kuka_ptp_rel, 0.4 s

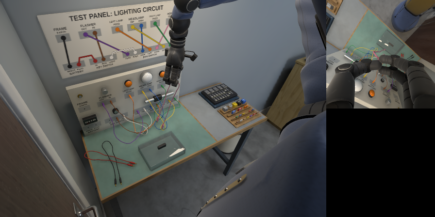R joints 129 45 -118 124 -75 22 49, 628 -238 427, 1 1 -100, -45 89 1, 0, tips 0 -9 157, 15 5 159, -15 5 159. Torso joints 869. Base. Camera 110 247 912, 57 -47 -68, -62 -79 3

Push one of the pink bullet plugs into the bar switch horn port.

PTP_REL {A1 5.70, A2 8.19, A3 -8.70, A4 -1.42, A5 -1.35, A6 -0.99, A7 -16.31}
